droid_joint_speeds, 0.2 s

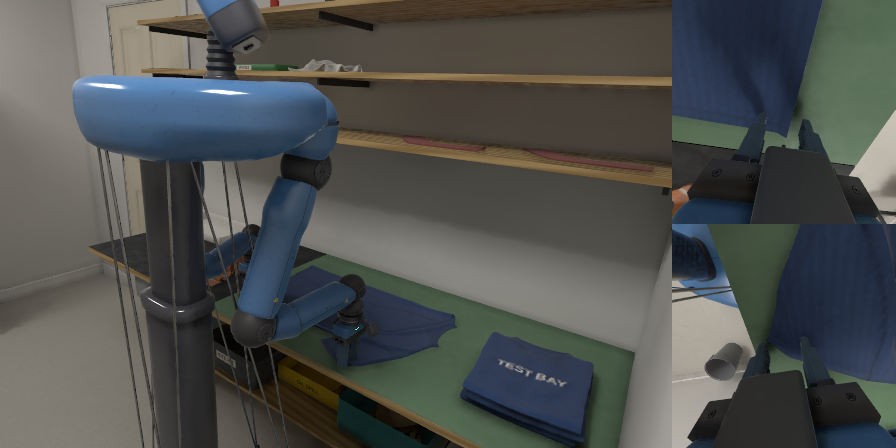R joints 8 -29 124 0 -95 -97, 254 -239 22, 0 0 -100, 100 -1 0, 45. L joints 12 -10 111 0 -101 -102, 363 274 26, 0 0 -100, -100 1 0, 47. Torso joints 726. Base. Camera -643 -837 758, 77 57 -30, 60 -80 4

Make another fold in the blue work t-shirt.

[0.00, 0.00, -0.11, 0.00, 0.11, 0.00, 0.53, 0.00, -0.01, -0.10, 0.00, 0.11, 0.00, 0.50, 0.000, 0.000, 0.000, 0.00]
